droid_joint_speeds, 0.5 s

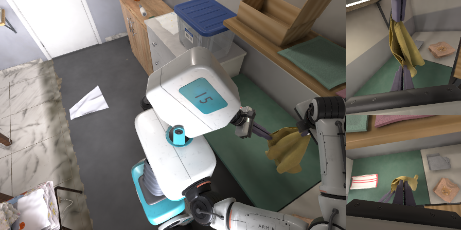R joints 134 42 -93 95 108 -94 67, 490 -187 829, 43 9 -90, -18 -97 -18, 4. L joints 102 20 -88 123 48 -68 64, 460 -106 694, 66 -53 -53, -70 -69 -18, 4. Torso joints 286. Base. Camera -81 -307 1452, 23 54 -81, 90 -44 -4

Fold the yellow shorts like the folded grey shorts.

[-0.04, 0.12, 0.03, 0.20, -0.14, 0.11, -0.62, 0.95, 0.18, 0.01, 0.00, -0.05, 0.25, -0.07, -0.33, 0.95, 0.003, 0.000, 0.000, 0.000]
